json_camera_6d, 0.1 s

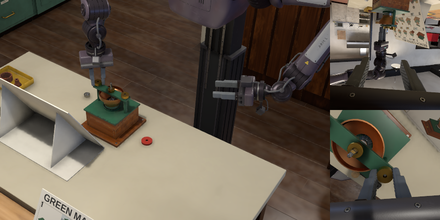R -239 -103 1732, -3 77 63, -97 12 -19, 25. L 177 -70 1627, -97 -6 22, -21 61 -76, 53. Base. Camera 1200, 3 -77 -63
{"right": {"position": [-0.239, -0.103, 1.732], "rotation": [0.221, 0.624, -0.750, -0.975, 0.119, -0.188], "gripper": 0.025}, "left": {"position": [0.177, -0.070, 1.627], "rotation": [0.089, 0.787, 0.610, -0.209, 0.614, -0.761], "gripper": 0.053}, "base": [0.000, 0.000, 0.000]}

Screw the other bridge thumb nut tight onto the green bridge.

{"right": {"position": [-0.239, -0.102, 1.732], "rotation": [-0.262, 0.601, -0.755, -0.965, -0.186, 0.187], "gripper": 0.016}, "left": {"position": [0.177, -0.070, 1.628], "rotation": [0.090, 0.788, 0.610, -0.209, 0.613, -0.762], "gripper": 0.053}, "base": [0.000, 0.000, 0.000]}
